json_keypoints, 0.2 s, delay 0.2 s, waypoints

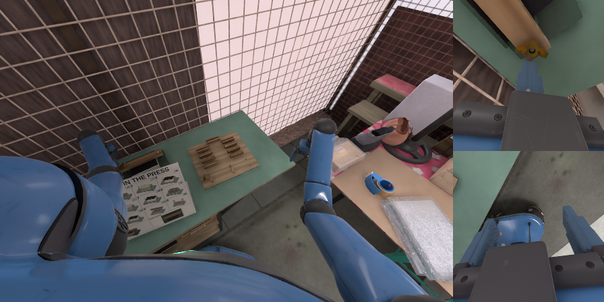R 617 -234 202, 0 0 -100, 0 -100 0, 94. L 422 720 109, 3 5 -100, -100 6 -3, 0. Base. Camera 102 18 879, 57 14 -81, 24 -97 0
{"right": {"points": [616.9, -233.8, 321.8, 616.9, -176.9, 201.8, 616.9, -290.9, 201.8]}, "left": {"points": [418.2, 714.4, 229.2, 412.3, 720.5, 109.0, 432.3, 719.3, 109.7]}, "base": [0.0, 0.0, 0.000]}

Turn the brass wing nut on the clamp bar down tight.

{"right": {"points": [616.8, -234.7, 321.3, 616.8, -177.8, 201.3, 616.8, -291.8, 201.3]}, "left": {"points": [441.4, 678.4, 229.2, 435.9, 681.7, 108.9, 455.6, 684.6, 109.8]}, "base": [0.1, 0.2, 0.000]}
